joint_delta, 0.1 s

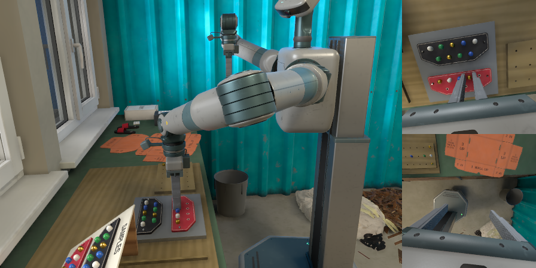R joints 110 57 -67 142 -51 104 -88, 325 -261 336, 0 0 -100, 0 -100 0, 128. L joints 102 65 -121 122 83 -70 67, 476 370 41, 0 0 -100, 17 -98 0, 21. Torso joints 636. Base. Camera 300 1240 537, 10 -95 -29, -99 -10 -3

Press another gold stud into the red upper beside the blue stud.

R500500500501500499501500 L501500500500500500500505 B500500500
